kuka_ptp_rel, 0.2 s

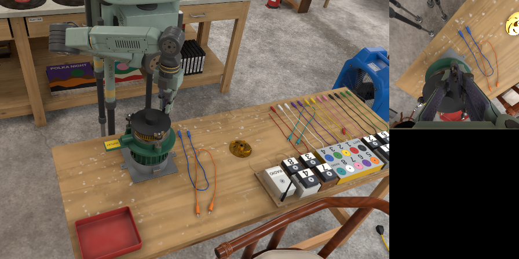R joints 83 111 -56 128 -52 101 -79, 517 -49 226, 0 0 -100, 71 71 0, 12. Torso joints 614. Base. Camera 1357 -430 998, -62 38 -69, 41 90 13

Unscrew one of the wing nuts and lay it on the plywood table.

PTP_REL {A1 0.10, A2 1.07, A3 2.56, A4 -2.75, A5 2.07, A6 2.52, A7 -0.78}
GRIP(9.4)
